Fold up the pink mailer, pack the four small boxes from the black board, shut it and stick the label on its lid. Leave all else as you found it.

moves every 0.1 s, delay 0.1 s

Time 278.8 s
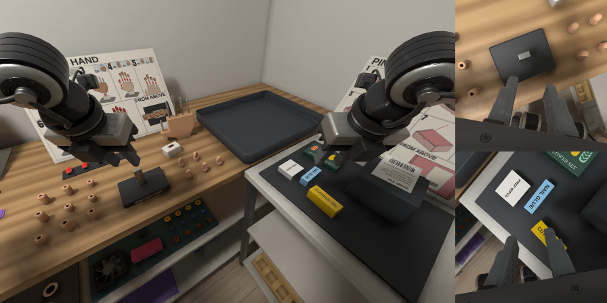C540 R556566321500594535600500501032e622518267 L448566319500594534600500502032e388508268 E500540

B500500416
B500500415
B500500414
B500500413
B500500413
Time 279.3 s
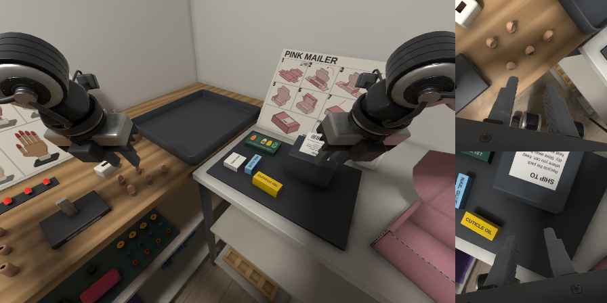C540 R556566321500594535600500501032e622518266 L448566319500594534600500502032e388508268 E500540

B500500413
B500500413
B500500414
B500500416
B500500418
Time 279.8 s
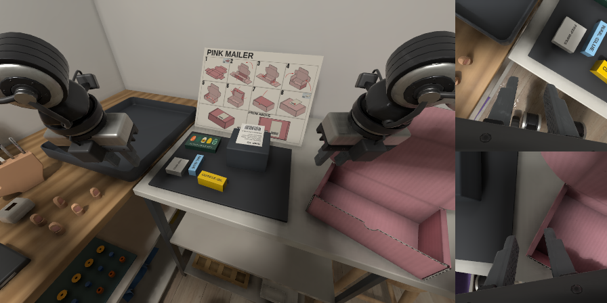C540 R556566321500594535600500501032e622518267 L448566319500594534600500502032e388508268 E500540

B500500420
B500500422
B500500424
B500500427
B500500431
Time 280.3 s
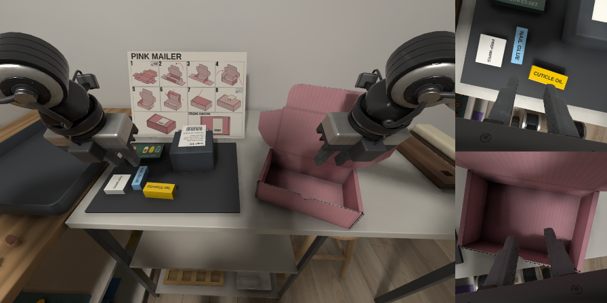C540 R556566321500594535600500501032e622518267 L448566319500594534600500502032e387508268 E500540

R499500500 B500500435
B500500439
B500500443
B500500448
B500500452
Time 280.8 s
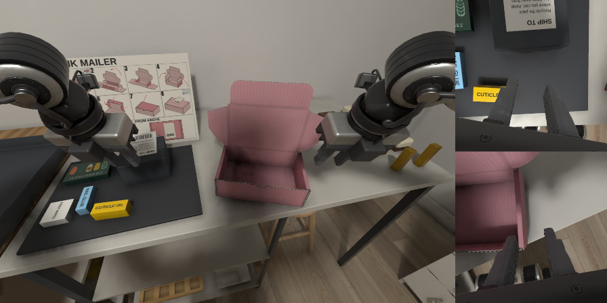C540 R556566321500594535600500501032e622518268 L448566319500594534600500502032e387508267 E500540

B500500457
B500500462
B500500468
B500500473
R499500501 L499500499 B500500479
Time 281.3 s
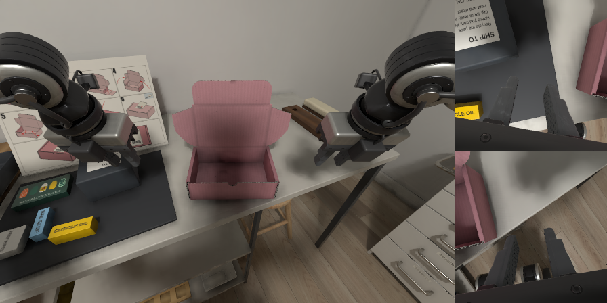C540 R556566321500594535600500501032e621518269 L448566319500594534600500502032e387508266 E500540

B500500484
R499500500500499500500 B500500490
hold
hold
hold
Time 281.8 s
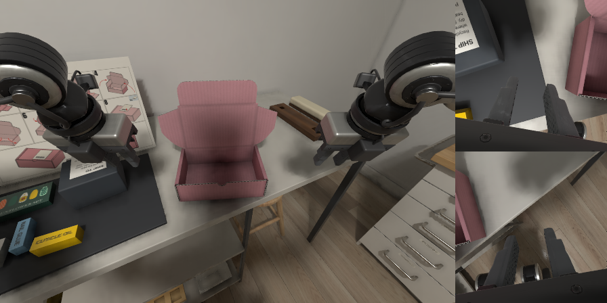C540 R555566321499594535600500502032e621518271 L448566319500594534600500502032e386508264 E500540

R500498500 L500498500
R500492500e500492500 L500492500e500492500
R500483500e500483500 L500483500e500483500
R500477500e500478500 L500478500e500478500
R500478500e500478500 L500478500e500478500
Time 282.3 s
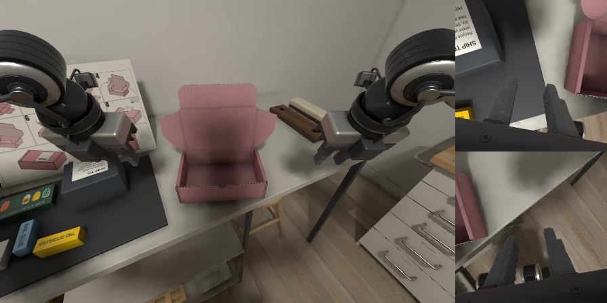C540 R555565321499594535600500502032e621517271 L448565319500594535600500502032e386507264 E500540

R500482500e500480500 L500482500e500480501
R500490500e500487500 L500489500e500487501
R500497500
hold
L500500500
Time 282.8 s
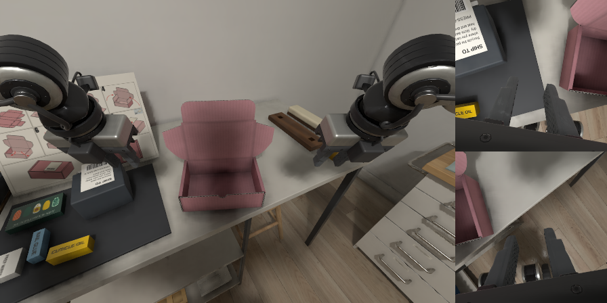C540 R555566321499594535600500502032e621518271 L448566319500594534600500502032e386508264 E500540

hold
hold
L494514500500497500500
L485536500499492500500
L476542500497483499500
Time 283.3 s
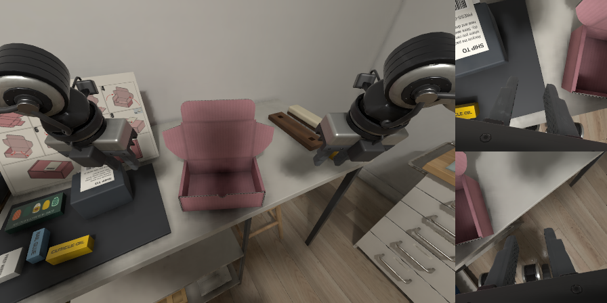C540 R555566321499594535600500502032e620518271 L445573319498594534600500507032e385511264 E500540

L472530499495472499540
L468516498494465499540
L467507498494464498540e496502494
L465503498495464497500e495501490
L466500499496464496500
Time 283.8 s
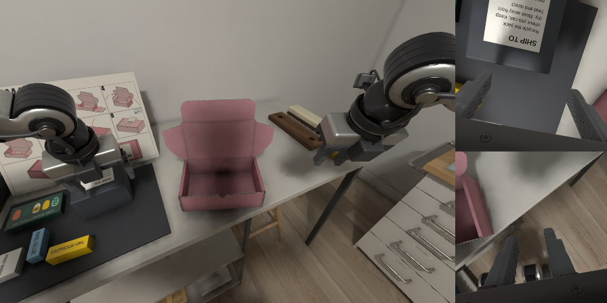C540 R555566321499594535600500502032e621518271 L428582318486597519578500563092e382515262 E500540

L466500499496463496500
L467500499496463495500
L467500499497464495500
L468500499498464494500
L468500499499464494500
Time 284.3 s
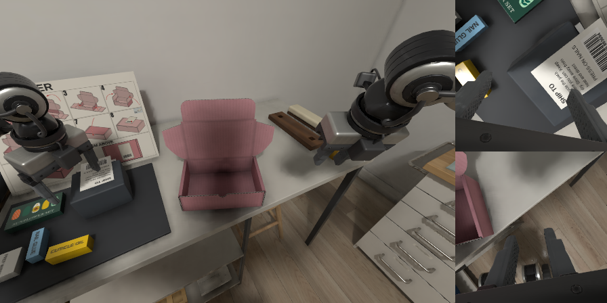C540 R555565321499594535600500502032e621518271 L410582317488599503521500598092e379519255 E500540

L468500500499464494500e494505486
L468501500500464494500e495504487
L468502501501464495500
L462506501502471496500
L452511502501481497500
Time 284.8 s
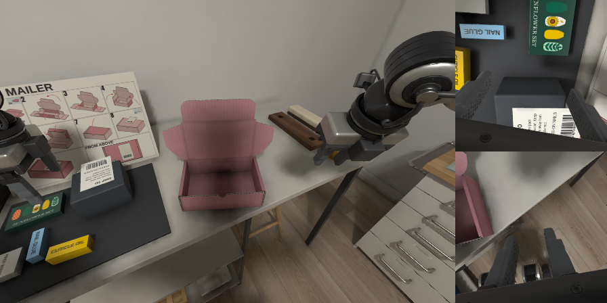C540 R555566321499594535600500502032e620518271 L392583317499600499458500591092e376523248 E500540

L459510501501490499500
L480505501
hold
hold
hold
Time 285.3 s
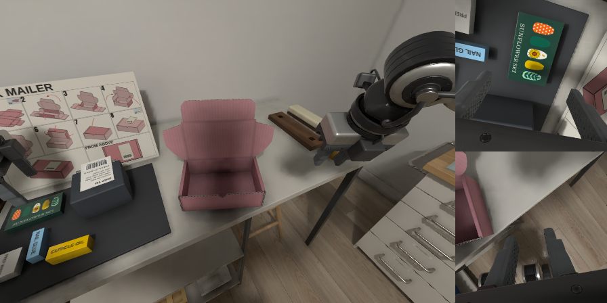C540 R555566321499594535600500502032e621518271 L381586318500600500450500587092e375525246 E500540

hold
hold
L501499501
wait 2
L498504499
L489524494500499499500
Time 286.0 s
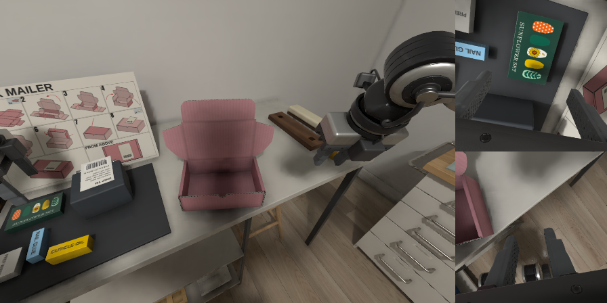C540 R555566321499594535600500502032e621518271 L382586318500600500450500587092e375525246 E500540

L480545489
L484550491500499500500
L493540496
L499523500
L500509500500500500465
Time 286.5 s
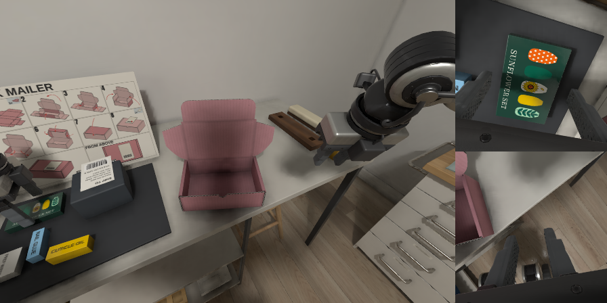C540 R555566321499594535600500502032e621518271 L376606314500600500449500586092e375529246 E500540

hold
hold
L500500501
L500496500
L500473500
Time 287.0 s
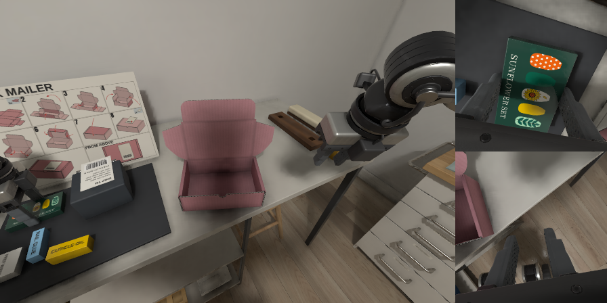C540 R555566321499594535600500502032e621518271 L376607315500600500449500586068e375529246 E500540

L504449501500501500500
L518444502500507500500
L535455503500514500500
L551474505499523500500
L561489507499530500500
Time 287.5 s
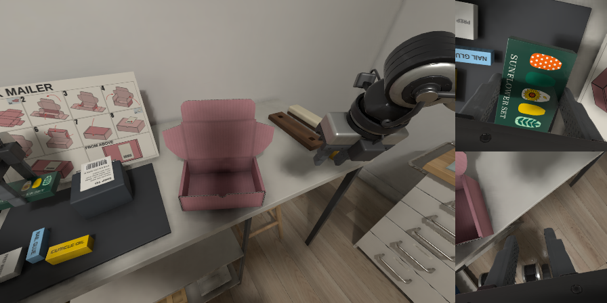C540 R555566321499594535600500502032e621518271 L389584316500600501467499594068e375526245 E500540

L565497507499534500500
L566498506500535500500
L566498506500534499500
L565498507500534499500
L565499507500534499500e523487539
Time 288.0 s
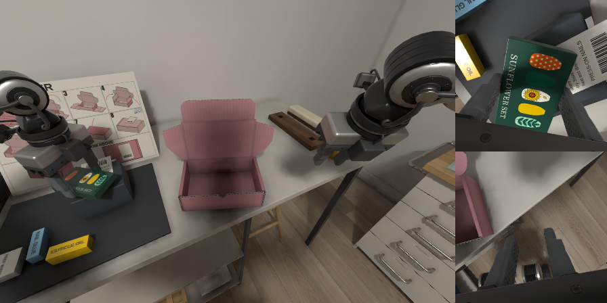C540 R555566321499594535600500502032e621518271 L424583320499600500530500596068e382521263 E500540

L565498508500534499500e528487541
L565498510500534499500e534488542
L564499512500534500500
L563500514500534500500
L563500516500534499500
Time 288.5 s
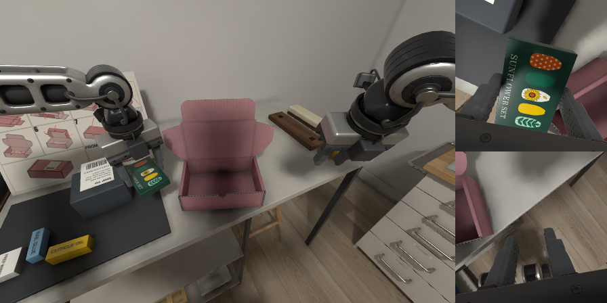C540 R555566321499594535600500502032e620518271 L458582326499600500581501559068e401515285 E500540

L563500516500534499500
L564500516501533499500
L563501516501526500500e558502525
L562504517501518500500e560504520
L561510517501510500500e561510515
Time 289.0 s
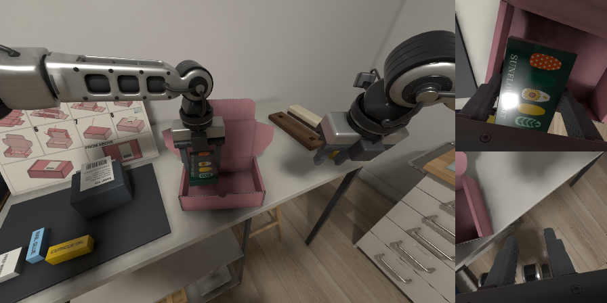C540 R555566321499594535600500502032e620518271 L492583335499600500599501510068e430517301 E500540

L556515515e556514509
L535511509
L512504504
hold
L498500501500499499500
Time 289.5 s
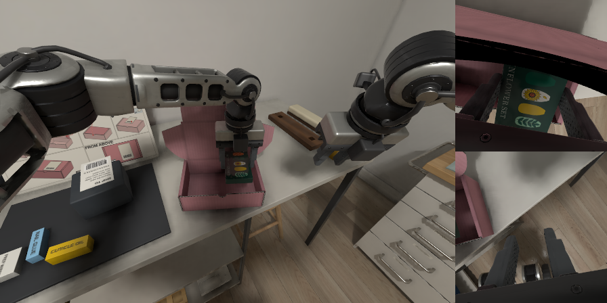C540 R555565321499594535600500502032e621518271 L508587339500600500600500507068e447522303 E500540

L499503501
L499519501
L499536501
L500540500
L500534500
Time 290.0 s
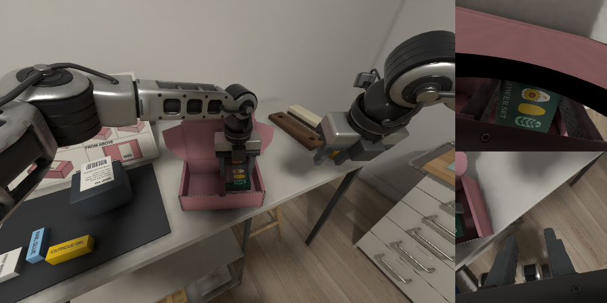C540 R555566321499594535600500502032e621518271 L508599339500600500600500507068e447528304 E500540

L500526500
L500520500
L500511500
L499505500500500500510
L500502500500500500508
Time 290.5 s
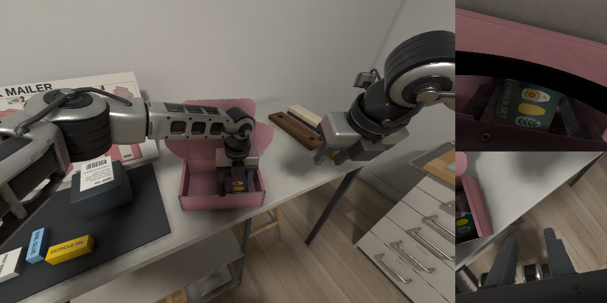C540 R555566321499594535600500502032e621518271 L508608339500600500600500508072e448533304 E500540

L500501500
hold
L500495500
L500471500
L497446499500498500500
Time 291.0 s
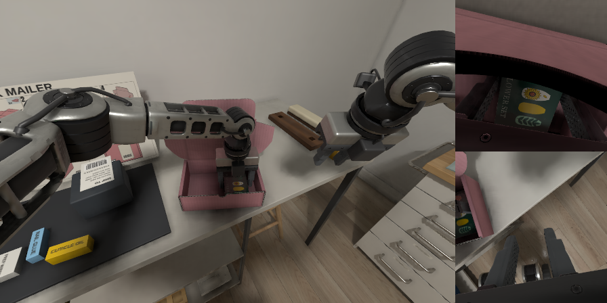C540 R555566321499594535600500502032e621518271 L508604339500600500600500508076e448531304 E500540

L486441493500486500500
L474454486499473500474e468466494
L460473480499466500500
L451489475499463501500
L447498472499462501500
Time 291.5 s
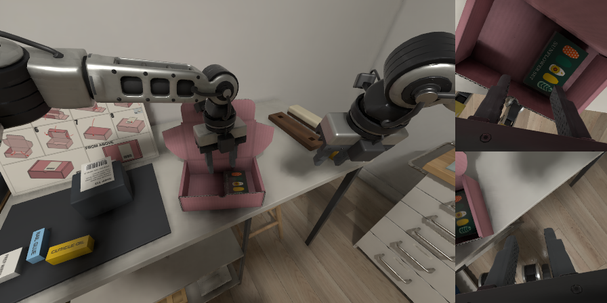C540 R555566321499594535600500502032e621518271 L492584331500600500586500552050e428516300 E500540

L447499472500462500500
L447499472500462500500
L447499472499462500500
L447500472499462500500e453496465
L447500472499463500500e454498460
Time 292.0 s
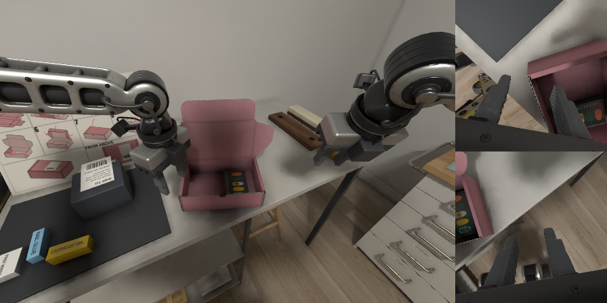C540 R555566321499594535600500502032e621518271 L465583316500600501533499595050e401512285 E500540

L447499472499463500500
L447500472499462500500
L446501472499463501500
L445503471499468501500
L443508470499480501500
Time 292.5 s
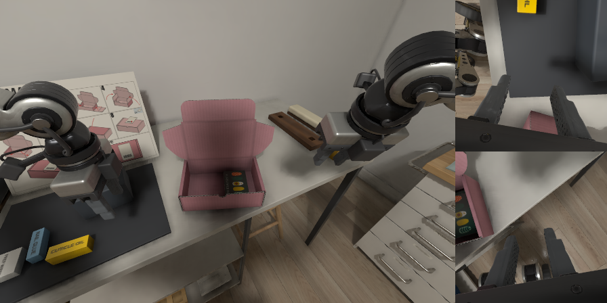C540 R555566321499594535600500502032e621518271 L436582301500600501468499595050e379519257 E500540

L445513471
L464510481
L486505492
hold
hold
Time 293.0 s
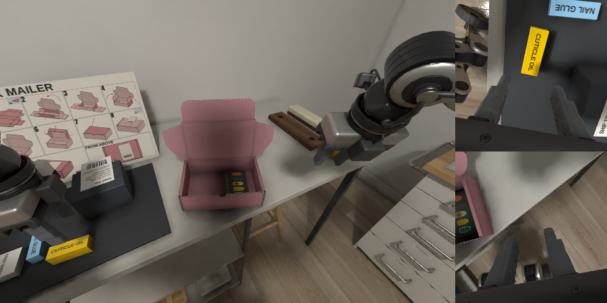C540 R555566321499594535600500502032e620518271 L421586293500600500462500593050e374529239 E500540

L500501500500500500500
L500500500
L493513498
L482536495500499500500
L480549493
L488546495
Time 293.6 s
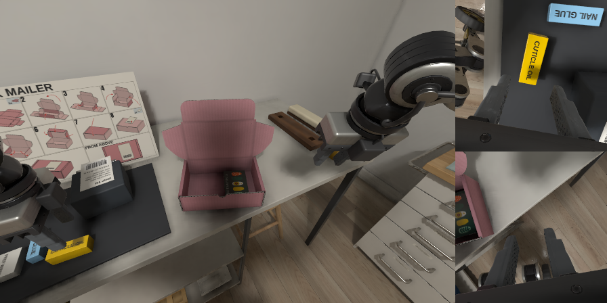C540 R555566321499594535600500502032e621518271 L417596291500600500461500592050e373532234 E500540

L497532499
L500515500
L500504500500500500465
hold
hold
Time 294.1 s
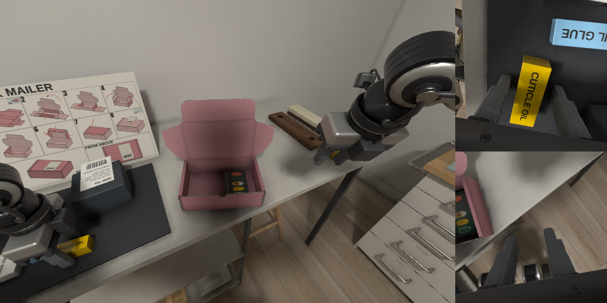C540 R555566321499594535600500502032e621518271 L415607291500600500461500592033e373533235 E500540

hold
L500485501
L501457501
L508444504500507500500
L518450510500521500500
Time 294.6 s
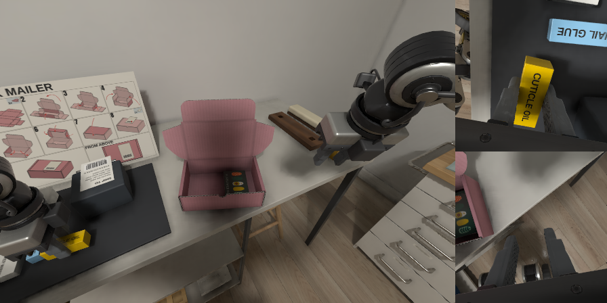C540 R555566321499594535600500502032e621518271 L416596291500600500462500593027e373532234 E500540

L530466519500533500500
L539482525500537500500
L544493527500537500500
L546496528500536500500
L546497528500536500500
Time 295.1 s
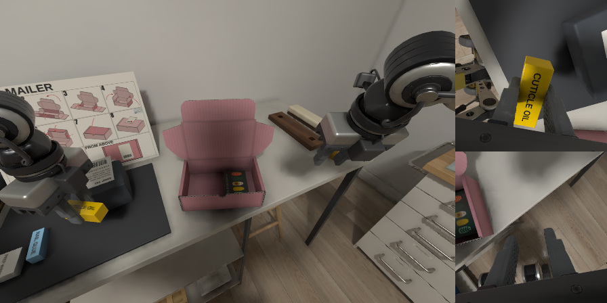C540 R555566321499594535600500502032e621518271 L434583302499600500522500598027e380522260 E500540

L546498528500537499500e532485549
L546499528500537499500
L546499528501536499500
L545500528501536499500
L545500528500537500500
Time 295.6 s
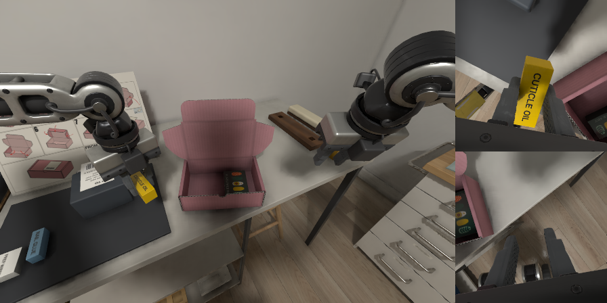C540 R555566321499594535600500502032e620518271 L458582318500600500578500562027e399517284 E500540

L545500528500536500500
L546502528501535500500
L547507530501527499500
L551514532501514500500e556510524
L542514526e548509517
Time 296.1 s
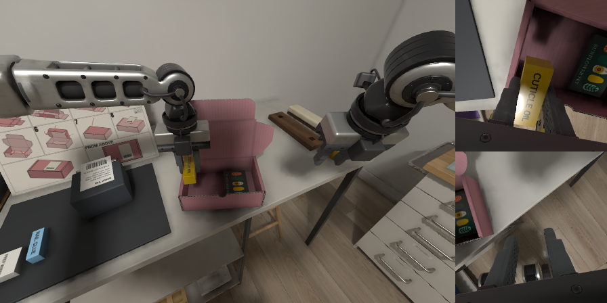C540 R555565321499594535600500502032e621518271 L483584334500600499600500509027e425520300 E500540

L521508513501500500500e524504507
hold
L497499501
hold
hold
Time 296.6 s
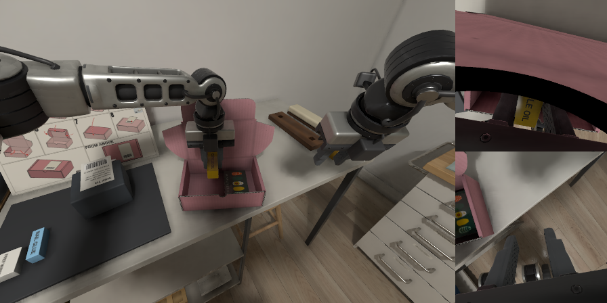C540 R555565321499594535600500502032e621518271 L492587339500600500600500507027e431521301 E500540

hold
L499500500
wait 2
L499520500
L499538500
L500542500
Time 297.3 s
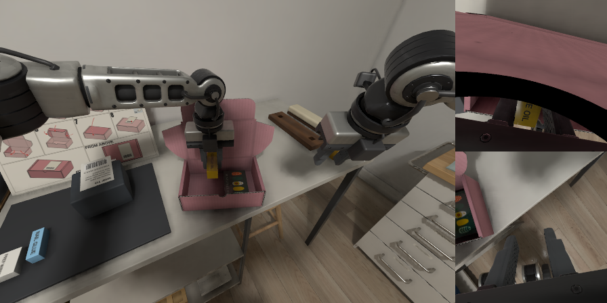C540 R555565321499594535600500502032e621518271 L491593339500600500600500508027e431525302 E500540

L501534501
L500526500
L500520500
L500512500
L500505500500500500510
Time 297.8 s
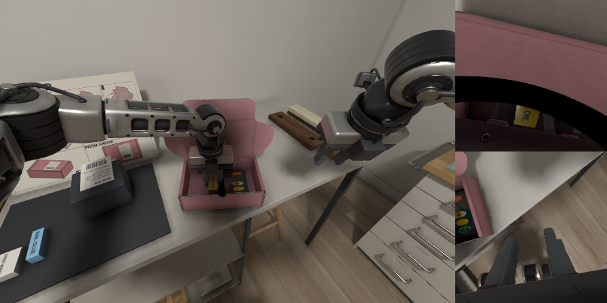C540 R555565321499594535600500502032e621518271 L491608339500600500600500508027e433532303 E500540

L500501500500500500507
L500496500
L500472500
L498447499500498500500
L487442493500489500500
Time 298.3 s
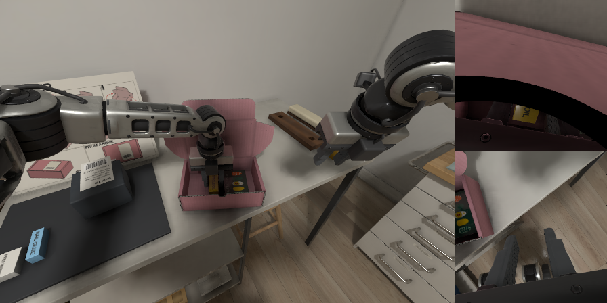C540 R555565321499594535600500502032e621518271 L491600339500600500600500508034e431527302 E500540

L473453486500479500540e470469488
L459472479500471500540
L450487474499466500536
L446497472499464500500
L445498471499463500500
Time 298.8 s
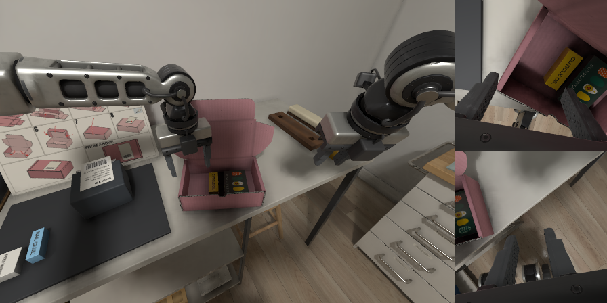C540 R555565321499594535600500502032e621518271 L473583329500600500586500552077e408517291 E500540

L445499471500463500500
L445499471500463500500
L445499471499464500500e459503454
L445499472499464500500
L446500472499463500500
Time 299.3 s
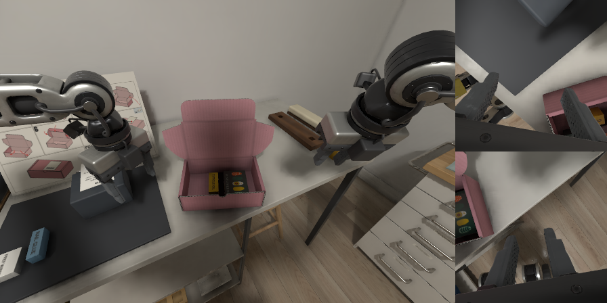C540 R555566321499594535600500502032e621518271 L444582313500600501535499594077e384519267 E500540

L445501471499463501500
L445501471499464501500
L445501471499464500500
L444502471499468500500
L443504470499474501500
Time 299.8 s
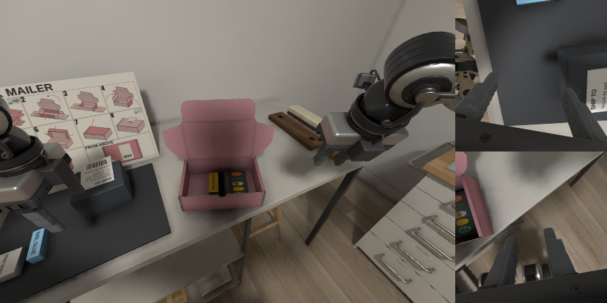C540 R555566321499594535600500502032e621518271 L415582298501600500469500595077e373531235 E500540

L442508470500484501500e502528444
L445512471e506525450
L465510481e506516472
hold
L498501500
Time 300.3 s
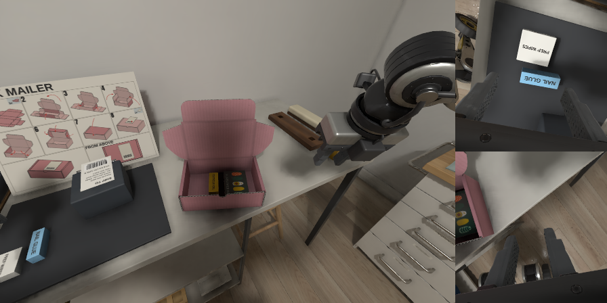C540 R555566321499594535600500502032e621518271 L391586285501600501452500588077e375541215 E500540

hold
L498504499
L489524495
L480545492
L483549493e503504491
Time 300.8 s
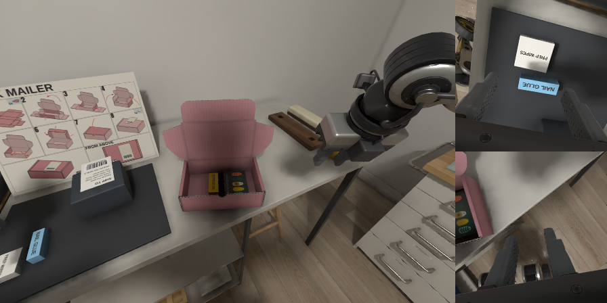C540 R555566321499594535600500502032e620518271 L388593284500600500452500588077e376541212 E500540

L493540497
L499523500
L500509500500500500465
hold
hold
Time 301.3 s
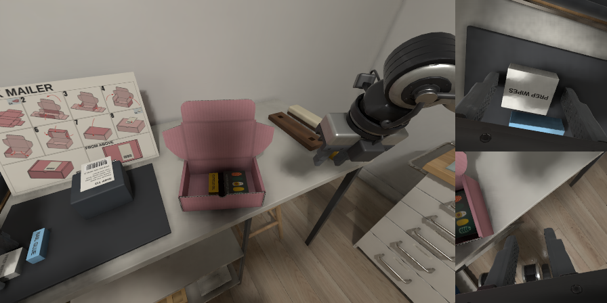C540 R555566321499594535600500502032e621518271 L385608282500600500452500588056e376541212 E500540

hold
L500495500
L500473500
L503450502500501500500e500502499
L517445507500507500500e497498511
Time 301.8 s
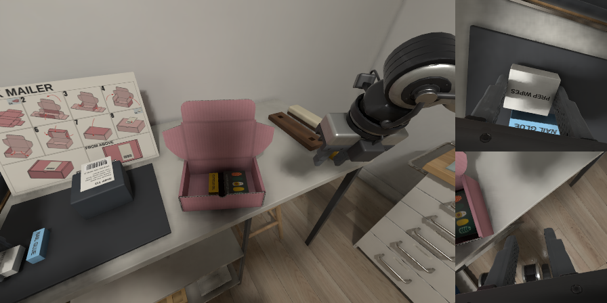C540 R555566321499594535600500502032e621518271 L385600283500600501452500588053e376542211 E500540

L533455514499514500500e494492528
L547473522499523501500
L556489526500530500500
L560498527500533499500
L560499527500534499500
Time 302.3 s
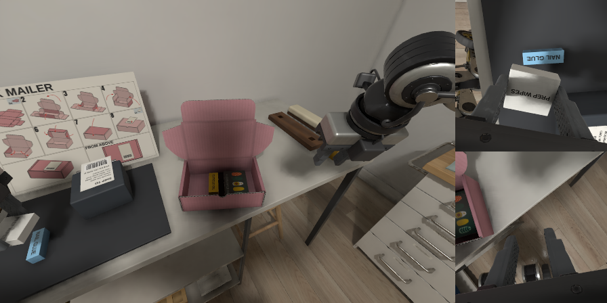C540 R555566321499594535600500502032e621518271 L407583293499600500488500599053e373532232 E500540

L561498527500534500500
L561498528500534499500
L561499528500534499500e527475564
L561499528500534499500e534476561
L561498528500534499500
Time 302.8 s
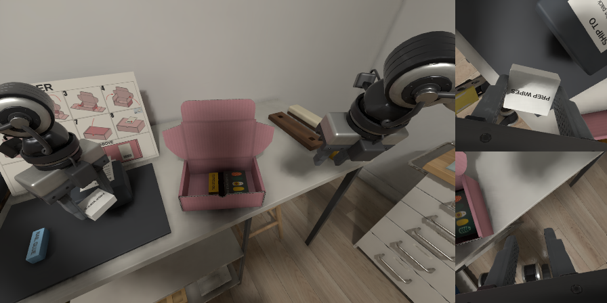C540 R555566321499594535600500502032e621518271 L439582307499600500549501587053e385518267 E500540

L561499528500534499500
L561500528501534499500
L561501528501534499500
L561500528500534499500
L561500528500533499500e557501532
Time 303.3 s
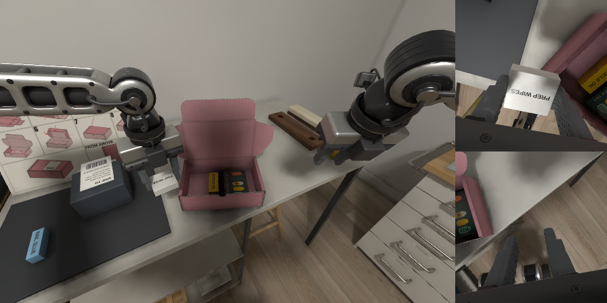C540 R555565321499594535600500502032e620518271 L471582322499600500591501542053e410516292 E500540

L560502528501526499500
L560505529501518499500
L559511528501510499500
L554515525
L534511516
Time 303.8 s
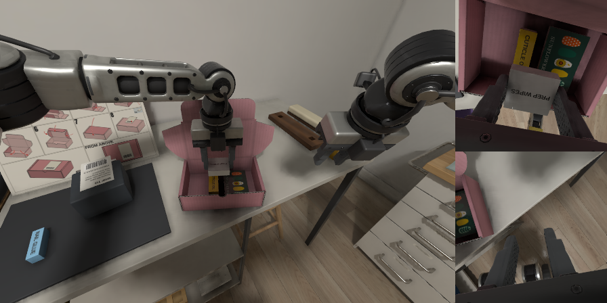C540 R555565321499594535600500502032e620518271 L502585337500600499600500508053e442521303 E500540

L512504507
hold
hold
hold
hold
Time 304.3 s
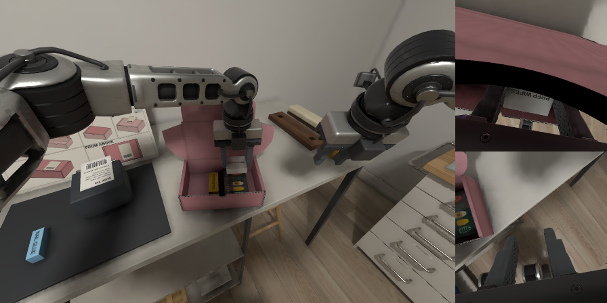C540 R555565321499594535600500502032e620518271 L508587340500600500600500508053e446522303 E500540

L500522500
L500541500
L501542500
L500529501500500500500
L500516500
